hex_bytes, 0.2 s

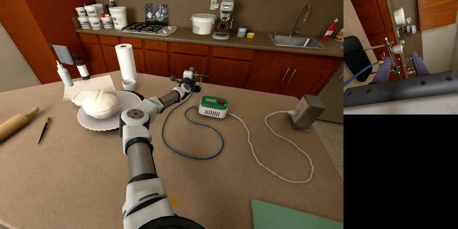R 120 424 850, 29 3 96, -1 -100 3, 48. Base. Head 0 42. Camera 1476, 0 67 74, 100 0 0

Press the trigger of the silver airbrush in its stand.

8077B784C7B78197FE8FB800800800800800
